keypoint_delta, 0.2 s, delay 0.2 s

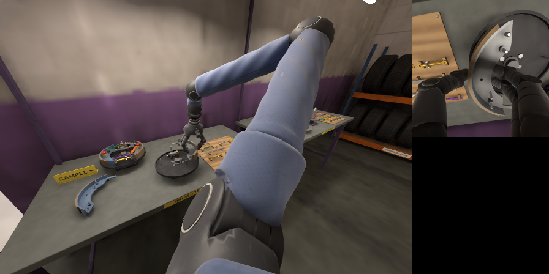R -79 443 714, -9 99 10, -95 -5 -32, 45, tips 0 -33 176, 15 35 178, -15 35 178. Base. Head -76 27. Camera 577, 0 46 89, 100 0 0

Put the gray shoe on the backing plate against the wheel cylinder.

R500509500486499496514501506t500534486i500472491m500472492 B500500500
